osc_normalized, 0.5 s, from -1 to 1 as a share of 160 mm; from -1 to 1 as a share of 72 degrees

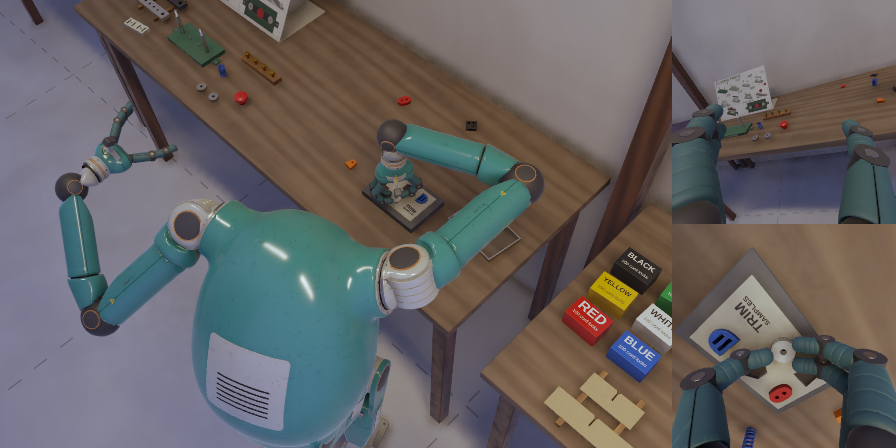R 402 -81 29, 0 0 -100, -51 86 0, 18, tips 0 -19 130, 12 16 131, -12 15 130. L 262 499 221, 96 -27 -7, -27 -89 -36, 126, tips 0 75 145, 12 -74 147, -12 -74 147. Base. Camera -547 -493 1445, 48 30 -82, 41 -91 -10

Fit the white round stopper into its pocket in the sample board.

[0.000, -0.002, -0.012, 0.000, 0.000, 0.000, 0.96, 0.000, 0.000, 0.000, 0.000, 0.000, 0.000, 0.000, 0.000, 0.000, 0.000, 0.000, 0.000, 0.000, 0.000, 0.000, -1.00, 0.000, 0.000, 0.000, 0.000, 0.000, 0.000, 0.000, 0.000, 0.000, 0.000, 0.000, 0.000]
